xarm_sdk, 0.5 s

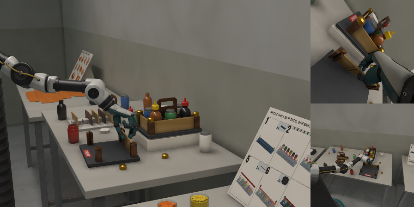R 591 -572 917, 2 -26 -96, 100 -3 3, 14, tips 15 33 125, 24 61 125, 6 62 126, -10 40 64, -21 38 59. Base. Camera 120 -2156 1431, 35 91 -23, 93 -36 -2
arm.set_servo_cartesian([590.9, -571.7, 917.3, 178.1, 15.2, 87.8])
arm.set_gripper_position(121)
arm.move_thumb(14.6, 32.7, 124.6)
arm.move_index(23.8, 61.2, 125.4)
arm.move_middle(5.8, 61.5, 125.6)
arm.move_ring(-9.7, 40.2, 64.4)
arm.move_little(-21.0, 37.6, 59.4)
base.move(0.0, 0.0, 0.0)

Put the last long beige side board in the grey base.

arm.set_servo_cartesian([591.5, -564.1, 955.6, 178.2, 15.1, 87.7])
arm.set_gripper_position(125)
arm.move_thumb(14.6, 32.6, 124.7)
arm.move_index(23.8, 61.7, 125.5)
arm.move_middle(5.8, 61.9, 125.6)
arm.move_ring(-9.7, 40.2, 65.5)
arm.move_little(-21.0, 38.6, 59.4)
